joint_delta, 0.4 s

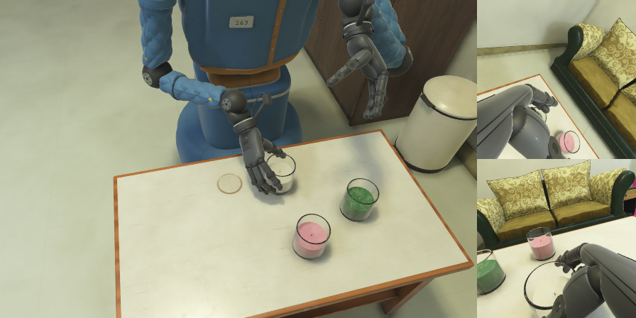R joints 16 13 -38 116 -20 -51 91, 542 -26 515, 34 65 -68, 89 -46 0, 96, tips 17 -11 122, 29 105 124, 6 107 125, -18 106 121. L joints 57 24 -39 144 12 -112 140, 572 109 776, 59 -67 -45, -52 -74 43, 96, tips 17 13 122, 29 -106 124, 6 -107 125, -18 -107 121. Torso joints 79. Camera 1087 -278 1281, -61 16 -77, 23 97 1

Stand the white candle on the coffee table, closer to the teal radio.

R501495501489498506501500t500502501i500499501m500497500r500498500 L499501500499500502500500
